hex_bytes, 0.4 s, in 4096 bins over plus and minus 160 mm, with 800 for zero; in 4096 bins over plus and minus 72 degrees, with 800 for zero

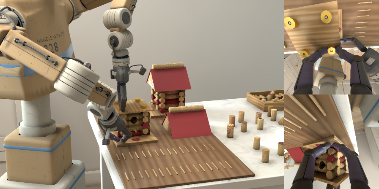R -83 622 1534, 20 75 63, -95 1 30, 4, tips 0 -10 146, 0 10 147. L -77 517 1583, 0 100 0, 20 0 -98, 17, tips 0 17 146, 0 -17 146. Base. Camera 658, 0 29 96, 100 1 0

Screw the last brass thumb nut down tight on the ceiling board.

800800800800800800EF48008008008008008007F67FB8027FA7FDD34FAC800800800800800800800800800
